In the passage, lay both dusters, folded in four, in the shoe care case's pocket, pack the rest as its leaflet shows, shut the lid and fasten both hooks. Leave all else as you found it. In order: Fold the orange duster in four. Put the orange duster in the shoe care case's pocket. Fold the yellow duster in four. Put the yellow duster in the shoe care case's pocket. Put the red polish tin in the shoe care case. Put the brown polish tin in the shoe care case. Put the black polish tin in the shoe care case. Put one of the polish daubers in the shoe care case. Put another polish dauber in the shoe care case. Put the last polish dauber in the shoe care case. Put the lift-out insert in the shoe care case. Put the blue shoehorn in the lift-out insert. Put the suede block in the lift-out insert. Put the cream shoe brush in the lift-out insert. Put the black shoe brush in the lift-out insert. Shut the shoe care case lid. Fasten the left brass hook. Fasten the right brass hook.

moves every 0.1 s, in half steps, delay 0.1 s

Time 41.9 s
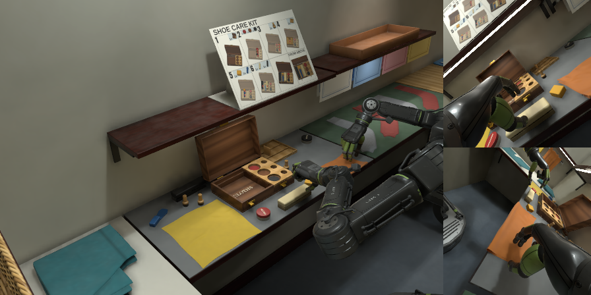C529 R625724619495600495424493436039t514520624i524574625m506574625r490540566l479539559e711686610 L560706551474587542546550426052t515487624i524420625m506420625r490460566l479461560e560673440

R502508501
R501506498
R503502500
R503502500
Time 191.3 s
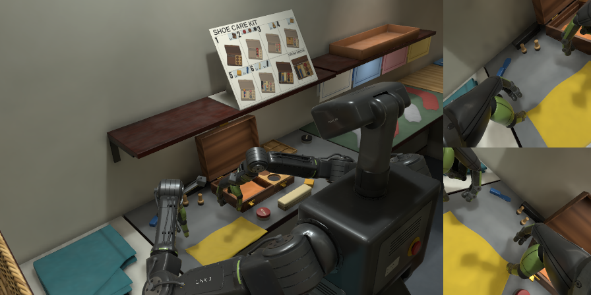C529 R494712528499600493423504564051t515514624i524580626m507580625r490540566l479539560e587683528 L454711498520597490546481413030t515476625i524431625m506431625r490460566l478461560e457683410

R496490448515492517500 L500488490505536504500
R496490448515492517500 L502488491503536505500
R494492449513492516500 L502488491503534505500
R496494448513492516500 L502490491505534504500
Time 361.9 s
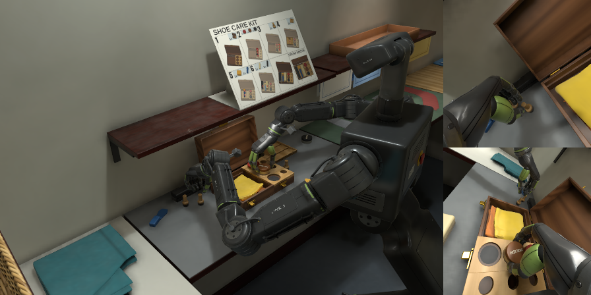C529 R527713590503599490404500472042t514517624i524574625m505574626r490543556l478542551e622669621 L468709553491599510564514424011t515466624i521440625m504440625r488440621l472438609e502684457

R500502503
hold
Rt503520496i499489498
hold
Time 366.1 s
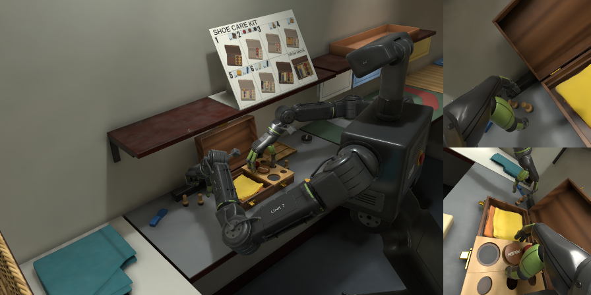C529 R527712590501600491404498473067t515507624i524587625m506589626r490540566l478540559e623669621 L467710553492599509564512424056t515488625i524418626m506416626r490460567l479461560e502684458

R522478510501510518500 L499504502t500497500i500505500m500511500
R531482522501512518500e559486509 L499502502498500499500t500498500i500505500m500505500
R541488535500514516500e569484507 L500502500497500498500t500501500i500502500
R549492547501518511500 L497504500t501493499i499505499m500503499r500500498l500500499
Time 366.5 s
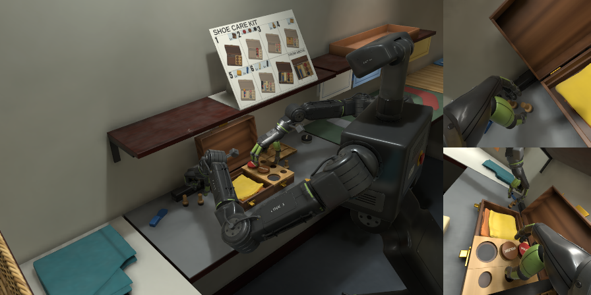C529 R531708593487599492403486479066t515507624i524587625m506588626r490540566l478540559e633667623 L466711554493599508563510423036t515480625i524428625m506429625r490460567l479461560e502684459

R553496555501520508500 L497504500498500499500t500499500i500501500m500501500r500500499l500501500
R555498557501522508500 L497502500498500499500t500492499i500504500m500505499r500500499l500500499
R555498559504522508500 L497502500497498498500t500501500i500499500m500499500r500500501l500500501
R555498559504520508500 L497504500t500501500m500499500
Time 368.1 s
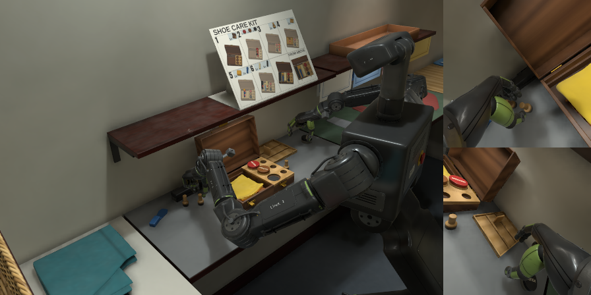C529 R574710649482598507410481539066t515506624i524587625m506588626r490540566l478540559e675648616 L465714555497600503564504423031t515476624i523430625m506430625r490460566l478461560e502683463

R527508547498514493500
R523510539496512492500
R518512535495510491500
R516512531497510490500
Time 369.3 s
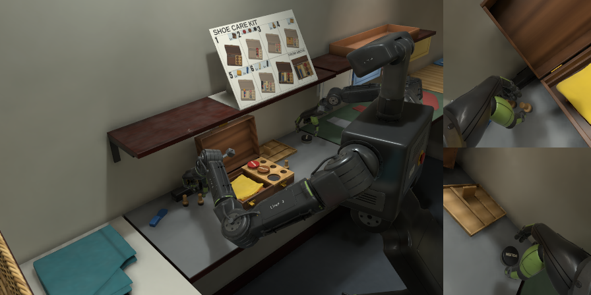C529 R585716668496600503418495557066t515506624i524587625m506588626r490540566l478540559e672651617 L465714555497600503564504424031t515476624i523430625m506430625r490460566l478461560e502683463

R500504500498500499500 L500502500498500499500
R500510503498500496500 L500506500497500498500
R499514504497500495500 L498508499
R499516504497500495500 L498510499500500497500
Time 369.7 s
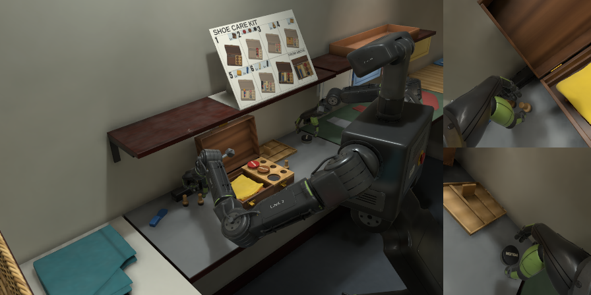C529 R585718668498600502418497557066t515506624i524587625m506588626r490540566l478540559e671652618 L465715555498600501564502424031t515476624i523430625m506430625r490460566l478461560e502683464

R500514503 L500510500498500496500
R500512500 L500508500
R501512498 L501506498
R501512498 L500508497
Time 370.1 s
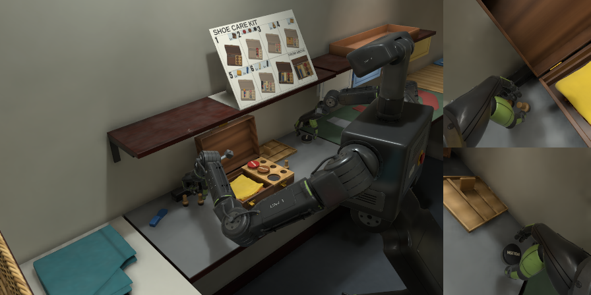C529 R585722669500600500418500557066t515506624i524587625m506588626r490540566l478540559e669654618 L464717555500600500564500423031t515476624i523430625m506430625r490460566l478461560e502683465

R501510498 L500508497
R500508497
R500504497 L501502498
hold
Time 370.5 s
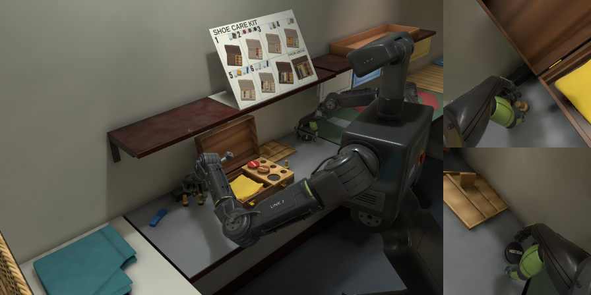C529 R585725669500600500418500557066t515506624i524587625m506588626r490540566l478540559e668656619 L464719555500600500564500424031t515476624i523430625m506430625r490460566l478461560e502684465

hold
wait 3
R500496497 L501496496
R499496494
hold
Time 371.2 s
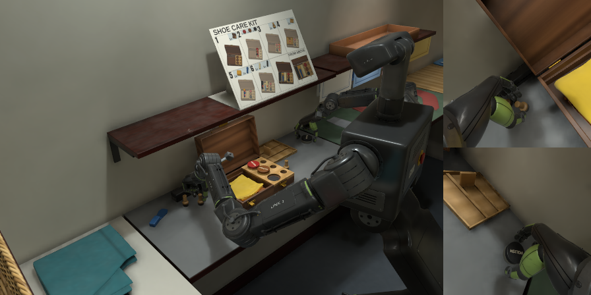C529 R585725669500600500418500557066t515506624i524587625m506588626r490540566l478540559e668656619 L464719555500600500564500423031t515476624i523430625m506430625r490460566l478461560e502684465

R501496498
hold
Rt500506500i500495500m500495500 L500498497t500495500i500504500m500504500
R501498498 L500500497
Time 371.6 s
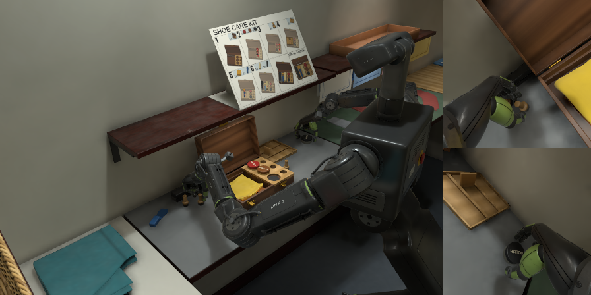C529 R585725669500600500418500557066t515507624i524587625m506588626r490540566l478540559e668656619 L464719555500600500564500423031t515476624i523430625m506430625r490460566l478461560e502684465

R503498500t500505500i500495500m500495500 Li500504500m500505500
Rt500504500i500495500m500495500 Lt500496500i500504500m500505500
R501498498t500504500i500495500m500495500 Li500504500m500505500
Rt500504500i500495500m500495500 Lt500497500i500504500m500505500
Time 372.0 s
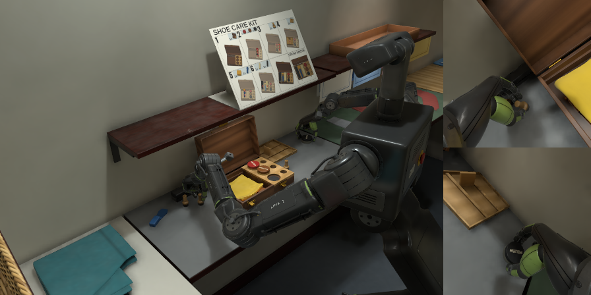C529 R586725670500600500418500557052t515513624i524580625m506581626r490540566l478540559e668656619 L464720555500600500564500424019t515470624i523436625m506437625r490460566l478461560e503684465

Rt500504500i500495500m500494500 Lt500497500i500504500m500505500
Rt500504500i500495500m500494500 Lt500496500i500504500m500505500
Rt500499500i499500500m500494500 Lt500496500i500504500m500505500
Rt500506500i499498500m500498499r500500499 Lt500496500i500504500m500505500
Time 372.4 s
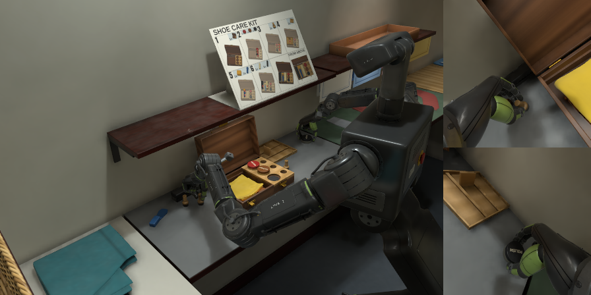C529 R586725670500600500418500557045t515515624i524576626m506575626r490540566l478540559e668656619 L464720555500600500564500423010t515467624i524441625m506443625r490460566l478461560e503684465

Rt501513498i499495499m500496498r500500497l501500498 Lt500501500i500505500m500500499
Rt501520497i499492499m500494498 Lt500495499i500501500m500502499r500500499l501500499
Rt501518497m500493498r500500497l501500497 Lt501488496i499503498m500504497r500500497l501500497
Rt501518497i499490499m500490498r500500497 Lt501486496i499503498m499505498
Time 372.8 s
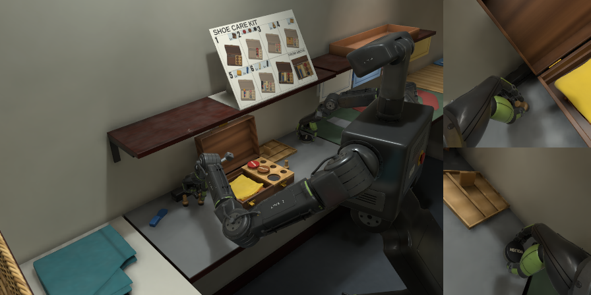C529 R586725670500600500418500557043t515517624i523576625m506575625r490540563l479540558e668656619 L464720555500600500564500423008t515467625i524443626m506444625r490460566l479461559e503684465

Ri499489498r500500497l500500498 Li499505498m499505498r500500497l501500497
Rr500500497l500500498 Li499506498m499506498r500500497l501500497
Lm500506498r500500497
Ri499491498r500501497l500501498 Li498507498r500500497l500500498
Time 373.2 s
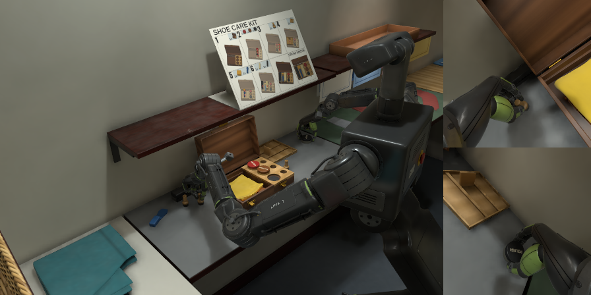C529 R586725670500600500418500557042t515517624i523575625m506574626r490540560l479540555e668656619 L464720555500600500564500423005t516464624i524442625m506446625r490460562l479461555e503684465

Lm500504498r500499497l500500498
Rm500492497l500501498
R500492497r499501498l500501498 L500496497r500499498l500499498
R500488497 L500492497
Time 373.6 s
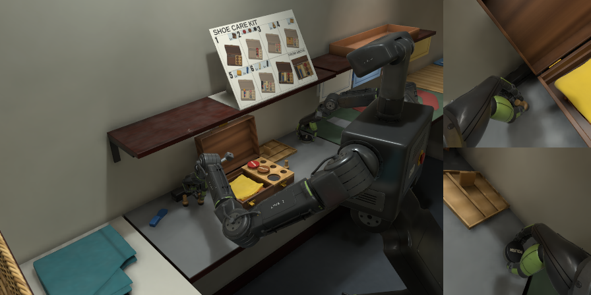C529 R586725670500600500418500557043t515517624i523575625m506574625r491541558l479541552e668656619 L464720555500600500564500423005t516464624i523442626m506446625r490460559l479461553e503684465

R501484496 L500488497
R501482496r500502499 L501486498r500499499l500499499
R501480493 L501486498
R499480492498500499500 L501486496
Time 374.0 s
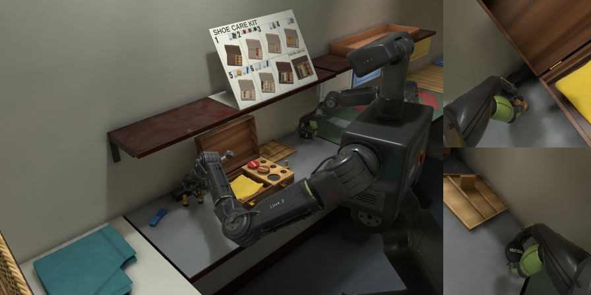C529 R586722669500600500418500557043t515517624i523575625m506574625r490542556l478542551e669655618 L464717555500600500564500423005t516464624i523442626m506446625r490459557l478459552e502683465

R498486493 L501490496t500489496r499499499l500499499
hold
hold
hold
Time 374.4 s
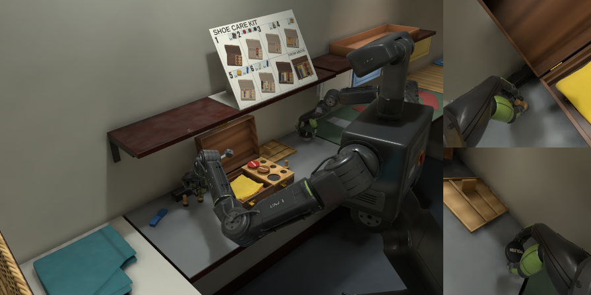C529 R585720668500600499418501557043t515517624i523575625m506574625r490543556l478542551e669654618 L464716555500600500564500424005t516464624i523442626m506446625r490458556l478458551e502683465

R499492492502498501500
R498484483503496502500
R494476472503494505500
R490470461503492505500 Lt499490497i499508497m500503499r500499500
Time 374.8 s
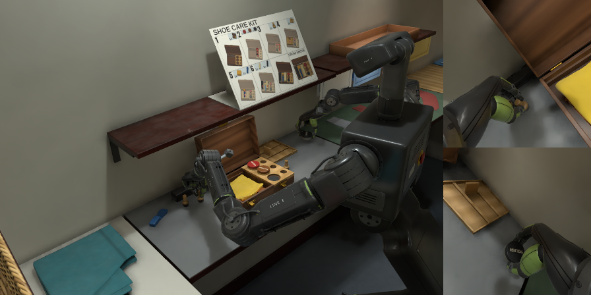C529 R585719666499600501417499556043t515517624i523575625m506574625r490543556l478542551e670653618 L464716555500600500564500423005t516464624i523442626m506446625r490458556l478458551e502683465

R488468454503490505500
R486470450503486505500
R485478442502484504500
R481486434500484503500
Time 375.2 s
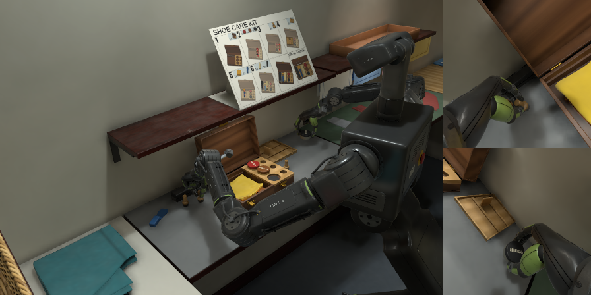C529 R581713657495600503412494548043t515517624i523575625m506574625r490543556l478542551e674650617 L464716555500600500564500424005t515464624i524443625m506446625r490457556l478458551e502683465

R479490430499482502500
R481492428500482500500
R482492427500482500500
R481492428500480500500 L501496498
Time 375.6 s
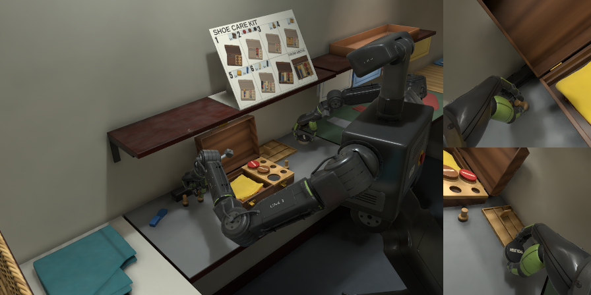C529 R577711642494600503407493536043t515517624i523575625m506574625r490543556l478542551e675648616 L464716555500600500564500423005t515464624i524443625m506445625r490457556l478458551e502683465

R479492427498480499500 L501494498
R479494427498482499500 L502490497502500501500
R479492427500482500500 L502484497503500502500
R481492428500482500500e484508508 L504478495505500504500
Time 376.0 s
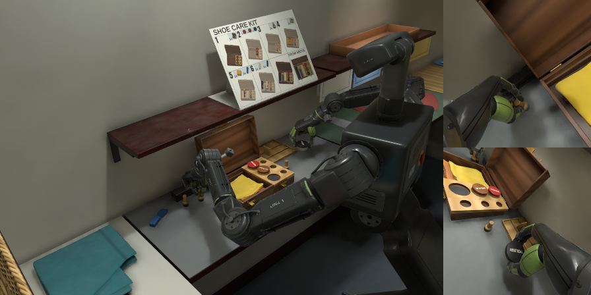C529 R572710626494600501403494522043t515517624i523575625m506574625r490543556l478542551e674650617 L465715555500600501564501423005t515464624i524443625m506445625r490457556l478458551e502683465

R478494428499480502500e477508510 L504474495506500505500
R472494432500480500500e470518512 L505474494506500505500
R466496434500482497500 L505474494505500504500t502489497
R459498439500482497500 L504474495505500504500
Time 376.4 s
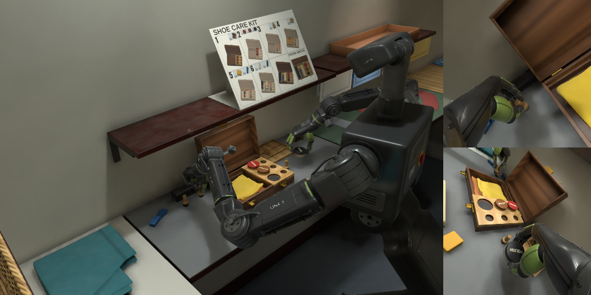C529 R566709611494600501400494507043t515517624i523575625m506574625r490543556l478542551e669653619 L466710555496600505564506424005t515464624i524443625m506445625r490457556l478458551e501682462

R455500441500482497500 L506476499505502504500
R455498441501482498500 L510480500505502504500
R456498439501482498500 L515484504505504504500
R456500439500482497500 L518488507503506502500e497494498
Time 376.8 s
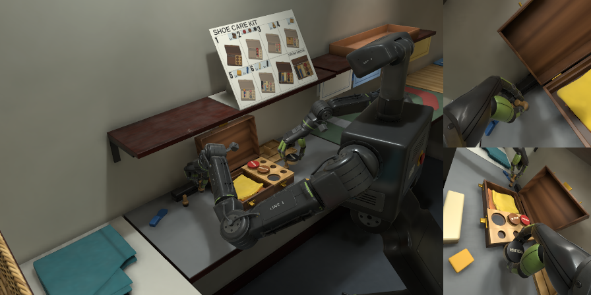C529 R556710598496600500400496494043t515517624i523575625m506574625r490543556l478542551e657661622 L467705555493599509563511423005t515464624i524443625m506446625r490457556l478458551e501682461

R457500442500482497500 L521490509502506501500
R455500444501482498500 L521490509503506502500
R459500449501484498500 L522492510503508502500
R464500456501486498500 L522492510503506502500
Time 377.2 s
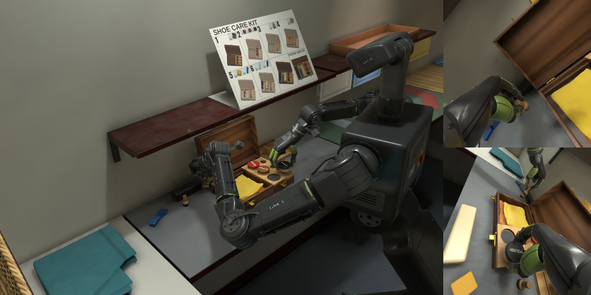C529 R546710586498600499402498480043t515517624i523575625m506574625r490543556l478542551e641667622 L471704557492599511559514420005t515464624i524443625m506446625r490457556l478458551e501681461

R471504469501490498500 L524492512504506501500
R475506480500494500500 L524492512504508501500i498508497
R479506488500496500500 L521490509502506501500
R482506491500496500500 L519492508502506501500
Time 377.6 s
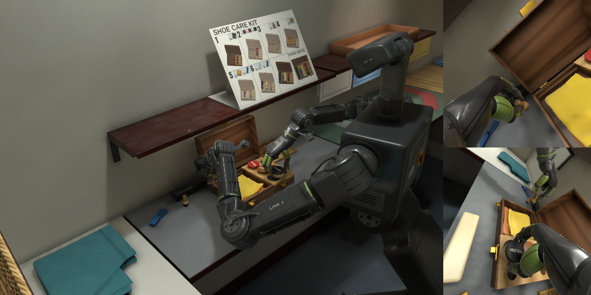C529 R539712580499600500404499474043t515517624i523575625m506574625r490543556l478542551e631671621 L476702560491599514554516418005t515464624i524443625m506446625r490457556l478458551e501682461

R486504492 L515494507
R492502494 L511496506502502501500
R497500498501500498500
hold
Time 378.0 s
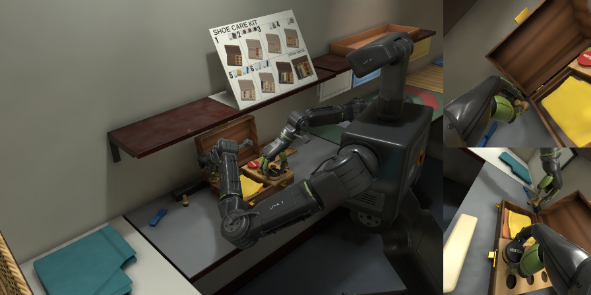C529 R536713579500600500404500472043t515517624i523575625m506574625r490543556l478542551e627672620 L479702562491598515552517417005t515464624i524443625m506446625r490457556l478458551e501683462

hold
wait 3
R503498500
hold
R503498500
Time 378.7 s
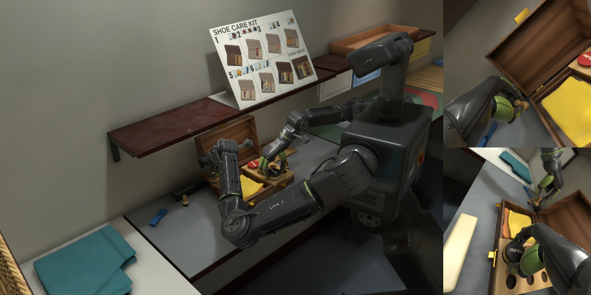C529 R536713579500600500404500472043t515517624i523575625m506574625r490543556l478542551e626672620 L478702562491598515552517417005t515464624i524443625m506446625r490457556l478458551e502683463

hold
hold
R500500500
R499500502
R500502500
